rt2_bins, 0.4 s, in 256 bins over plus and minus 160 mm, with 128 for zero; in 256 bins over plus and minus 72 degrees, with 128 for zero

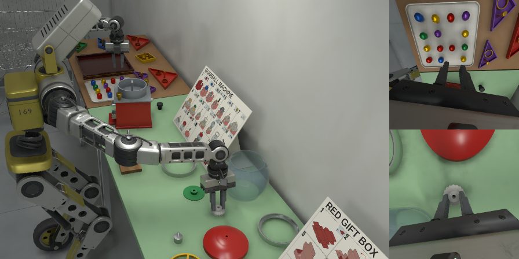R 495 -582 25, 0 -21 -98, -100 0 0, 24. L 379 363 157, 0 0 -100, 97 -26 0, 26. Base. Camera -31 -1518 1024, 34 77 -54, 92 -38 5

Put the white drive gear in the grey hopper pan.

0 125 146 179 130 130 139 222 128 128 128 128 128 128 194 128 128 128
